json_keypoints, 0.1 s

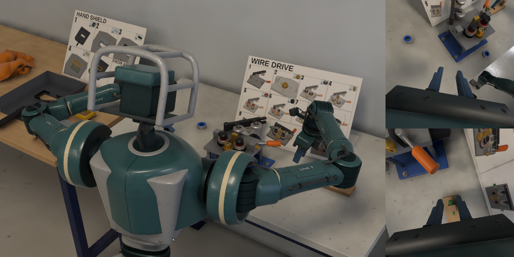R 569 -242 73, 7 30 -95, 98 -22 1, 31. L 480 185 155, 30 -49 -82, -85 -53 1, 32. Base. Camera -995 -629 1268, 74 37 -56, 41 -91 -6
{"right": {"points": [559.8, -277.7, 187.1, 543.5, -236.1, 72.9, 593.6, -247.2, 73.2]}, "left": {"points": [444.2, 243.8, 253.4, 458.6, 171.3, 155.4, 502.3, 198.9, 155.1]}, "base": [0.0, 0.0, 0.000]}

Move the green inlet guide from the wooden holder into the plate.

{"right": {"points": [559.9, -277.7, 181.1, 543.5, -236.1, 66.9, 593.6, -247.2, 67.2]}, "base": [-0.2, 0.0, 0.000]}
